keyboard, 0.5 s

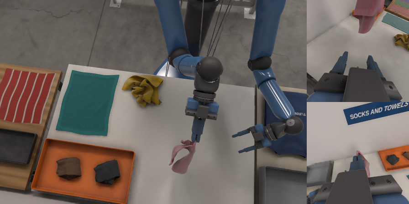R 127 728 121, -15 50 -85, -98 0 18, 3. L 365 1013 141, -78 57 -24, -29 0 96, 60. Base. Camera 2039, -1 95 32, 100 1 0

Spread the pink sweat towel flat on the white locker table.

R> x3
